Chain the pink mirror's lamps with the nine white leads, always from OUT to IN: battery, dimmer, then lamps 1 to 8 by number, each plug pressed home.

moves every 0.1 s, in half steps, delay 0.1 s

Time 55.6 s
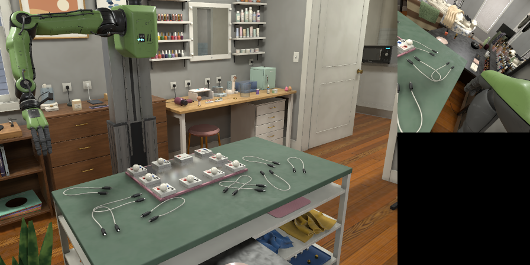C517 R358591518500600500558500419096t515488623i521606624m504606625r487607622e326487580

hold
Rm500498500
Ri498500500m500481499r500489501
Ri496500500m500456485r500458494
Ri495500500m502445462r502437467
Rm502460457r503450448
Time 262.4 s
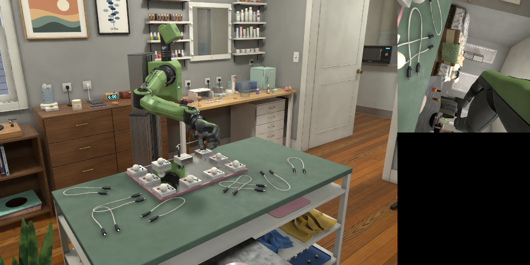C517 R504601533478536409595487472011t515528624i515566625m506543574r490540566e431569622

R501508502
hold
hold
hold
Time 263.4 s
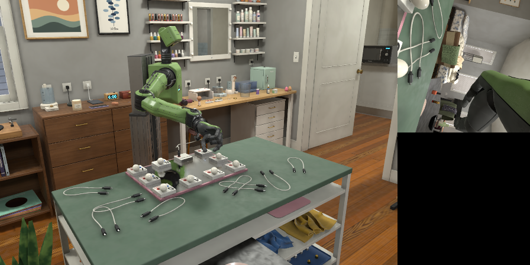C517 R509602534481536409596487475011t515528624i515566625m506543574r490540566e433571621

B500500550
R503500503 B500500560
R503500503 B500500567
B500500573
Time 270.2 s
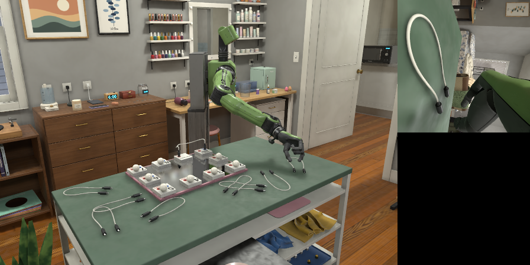C517 R600629569484553416597491476011t515528624i515566625m506543574r490540566e525571645

R494562508509492498500t500503500i500498500m500501500r500499500
R500542503t500502500
R503520500502498499500t500506499i501495499m500500498r500500499
Rt500499500i500501500m500499500r500501500
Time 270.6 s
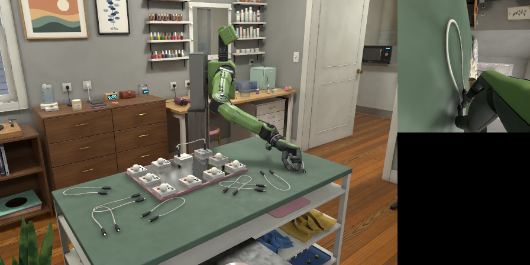C517 R599640570488557419598492480007t513532624i515564625m506544574r490540566e523583648

R500502500t502505499i500496499m500500499r500501499
Rt503508498i501493498m500500497r500500497
Rt503511497i501490497m500500497r500500497
Rm500500497r500500497
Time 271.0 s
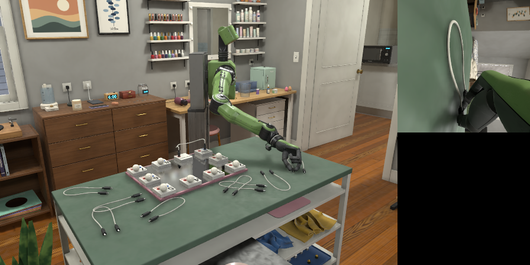C517 R599640570489557419598492481000t513536623i516559624m506544571r490541563e523583648

Ri501492498m500500497r500500497
Rm500500497
Rt503508498m500500497r500501497
Rt503509497i502492497m500500497r500501497
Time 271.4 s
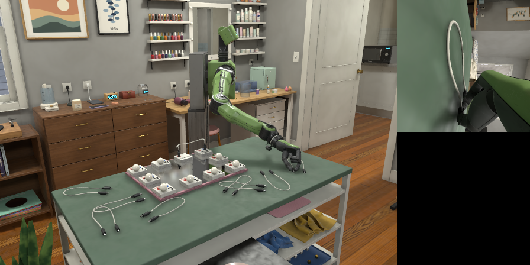C517 R599640570489557419598492481000t513536623i516558624m507544568r490541560e523584648

hold
Ri501491497m500500497r500501498
hold
hold
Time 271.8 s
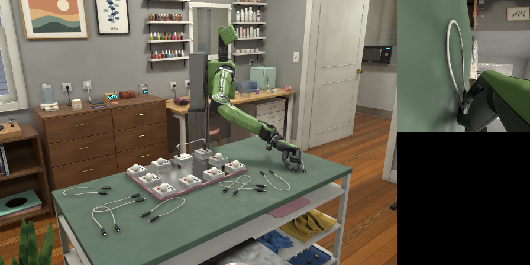C517 R599640570489557419598492481000t513537623i516558624m507544564r490542557e523584648

Rm500501499r500501499
R500500500
R500492500
R500484500498502501500t502507498i501493498
R500472500t501503499i501497499
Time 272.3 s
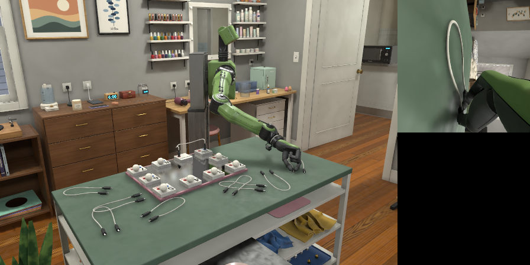C517 R599640570489558419598492481000t514537623i516558624m507545563r490543556e523583648

R501466502498502501500t500502500i500498500m500500501r500499501
R501470502498502501500t500503499m500500502r500499502
R501482502498502501500
R500492500i501496499m500500502
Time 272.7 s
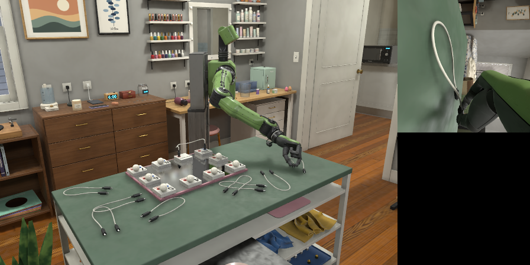C517 R599634570487556418598492479001t514536623i516559625m507545564r490542557e524574645

Rr500500501
Rt500503500
hold
R500498500
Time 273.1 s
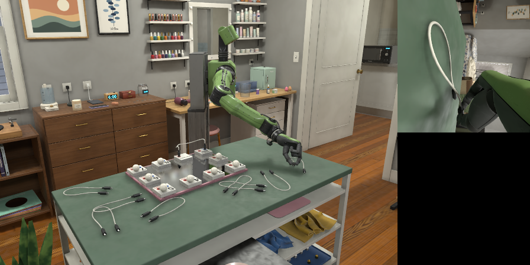C517 R599633570487556418597492479001t514536623i516559625m507545565r490542558e524572645

R503496497502498499500
R505494493502498496500
R507490489505496493500
R510486487506492492500
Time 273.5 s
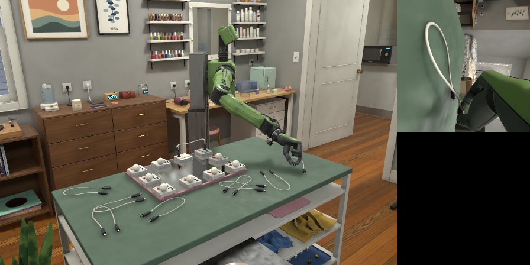C517 R600632569488557418598491480001t513536624i516559625m507545566r490542558e525571645

R514480483507490489500
R515478480508488488500
R515472477511486485500
R515464477513486484500
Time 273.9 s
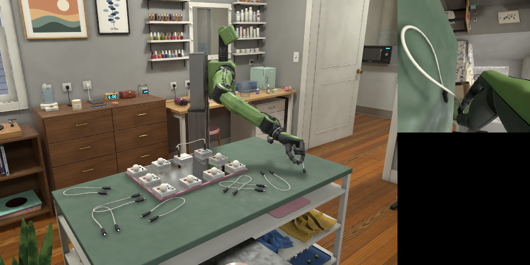C517 R602629566497561421598485485001t513536624i516559625m507545566r490542558e526569644

R513456479517484483500
R512446480519482482500
R509440482522482482500
R504434486522482482500
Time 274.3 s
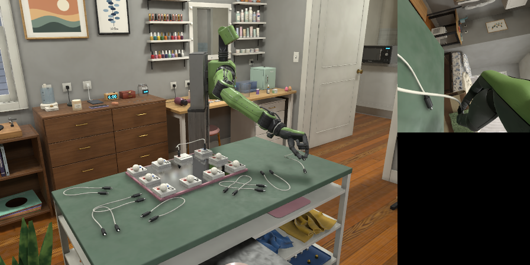C517 R606621562514569429597475494001t513536624i516559625m507545566r490542558e528564644

R502426490522484482500
R499420493520486481500
R499412493517488483500
R498408494516492484500
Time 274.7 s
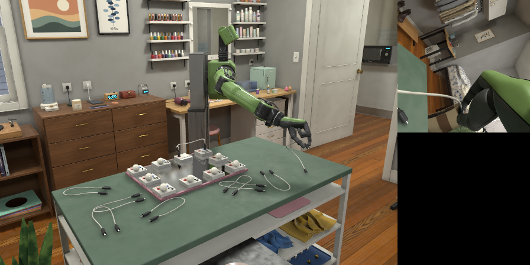C517 R607606560531576443593463501001t513536624i516559625m507545566r490542558e531559643

R499402493513494484500t500504499i500496499
R499400493510498484500
R501398492504500483500
R505394491502504483500t501505499i501495499
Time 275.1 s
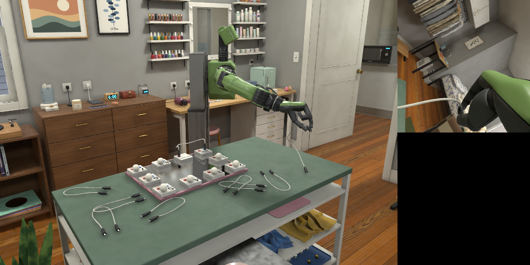C517 R607587559542577451588452501001t513536624i516559625m507545566r490542558e533552643

R505394488499508483500
R507396486499510483500
R505404488500510484500
R504414492501510486500e508466506
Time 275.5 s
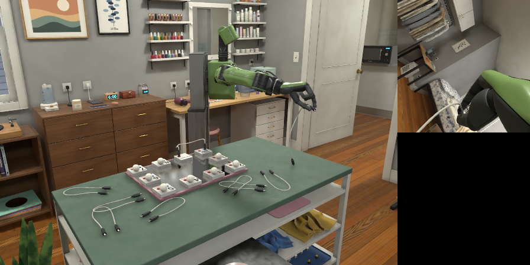C517 R608565556549571450582442497001t513536624i516558625m507545566r490542558e535545644

R501426494504510489500
R500438497510510490500
R502442499512508493500
R500456503513506494500
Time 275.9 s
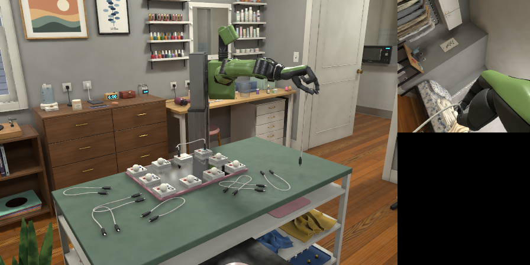C517 R609549555551569449576436489001t513536624i516558625m507545566r490542558e536539645

R499470506512504495500
R499478508513502497500
R499488508516502500500
R498494510516500500500
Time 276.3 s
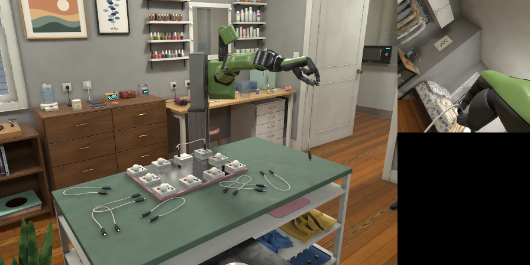C517 R609542556552572454573435481001t513536624i516558625m507545566r490542558e539535646

R498498510513500500500
R498498507508500501500
R500498503504500502500
hold
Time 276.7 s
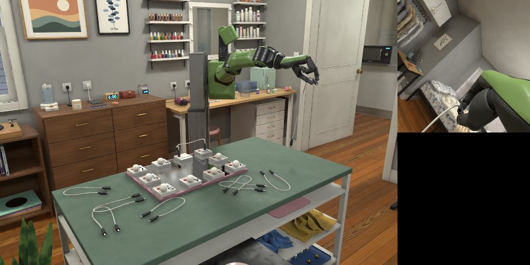C517 R608542557552576461573437475001t513536624i516558625m507545566r490542558e541533647

hold
hold
hold
hold
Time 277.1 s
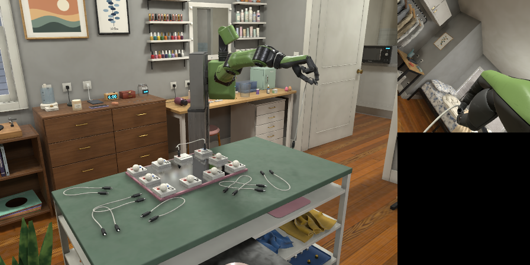C517 R608542558551576461574437475001t513536624i516558625m507545566r490542558e541533647

hold
hold
B499500497
B495500487
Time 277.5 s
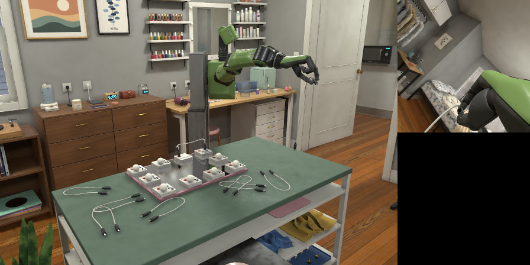C517 R608542558551576461574437475001t513536624i516558625m507545566r490542558e541533647

B490500471
R490498500502500499500 B485501456
B481501444
R490498500 B478501436
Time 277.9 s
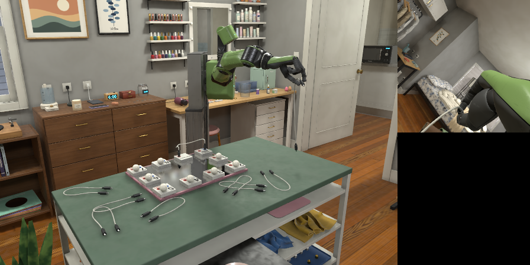C517 R589542553548577457572438469001t513536624i516558625m507545566r490542558e529533647

B476502430
R498498501 B475502425
B474502425
B475502428
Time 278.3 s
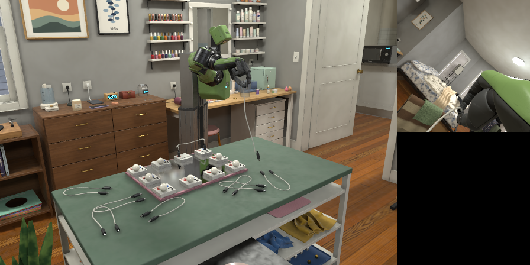C517 R533542547539576449564437455001t513536624i516558625m507545566r490542558e494533651

B478501435
B482501445
B485501456
R507500499 B490501468
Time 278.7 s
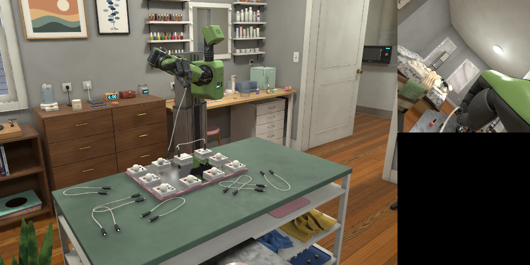C517 R481542552529576442554437444001t513536624i516558625m507545566r490542558e463534661

R506500498 B495500484
R509500498
hold
hold
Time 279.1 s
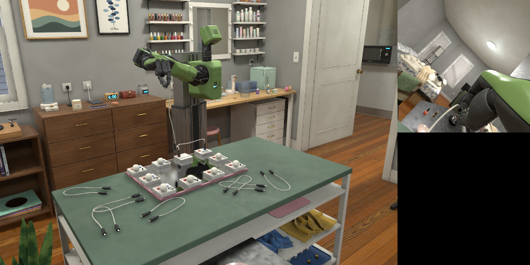C517 R467542555526576441551437441001t513536624i516558625m507545566r490542558e454533665

R498498501
hold
hold
hold
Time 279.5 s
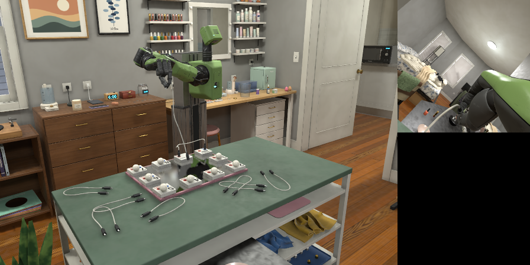C517 R467542555526576441551437441001t513536624i516558625m507545566r490542558e454533665

hold
hold
hold
hold
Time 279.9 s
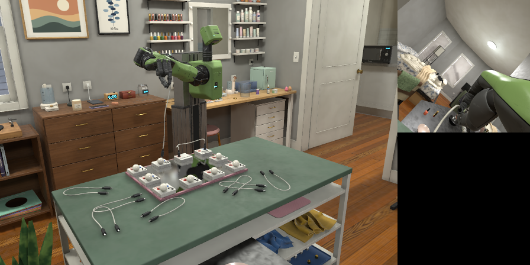C517 R467542555526576441551437441001t513536624i516558625m507545566r490542558e454533665

hold
hold
R500502500
hold
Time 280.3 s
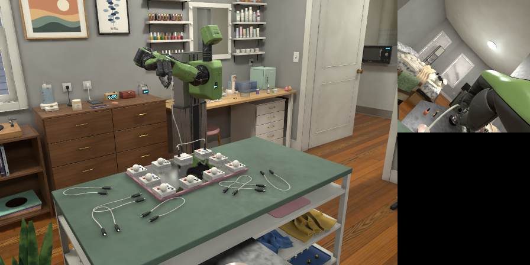C517 R467542555526576441551437441001t513536624i516558625m507545566r490542558e454533665

hold
hold
Rt502506498
hold
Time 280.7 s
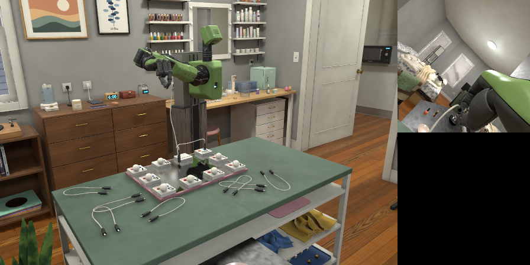C517 R467542555525576441551437441001t513536624i516558625m507545566r490542558e454533665

hold
hold
hold
hold
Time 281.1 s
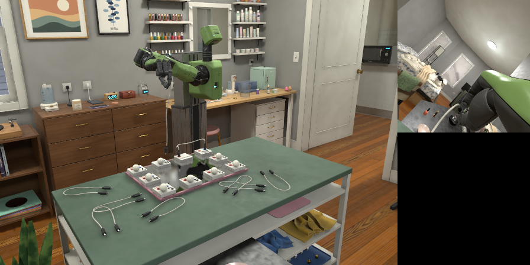C517 R467542555526576441551437441000t513536624i516558625m507545566r490542558e454533665

hold
hold
hold
hold
